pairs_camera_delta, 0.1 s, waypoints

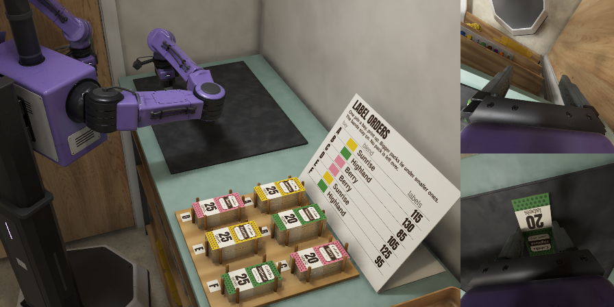R -222 -199 1769, 0 79 62, -33 -58 74, 57. L -492 -232 1752, 0 79 61, -64 -47 61, 94. Base. Camera 1831, 0 -79 -62

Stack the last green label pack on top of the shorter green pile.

R: position x=+29 y=-16 z=-75 rotation rx=-0.3 ry=-0.4 rz=-0.3 grip=-10 | L: position x=+0 y=+0 z=-1 rotation rx=+0.0 ry=-0.2 rz=-0.1 | base forward=+0 left=+0 turn_left=+0.0
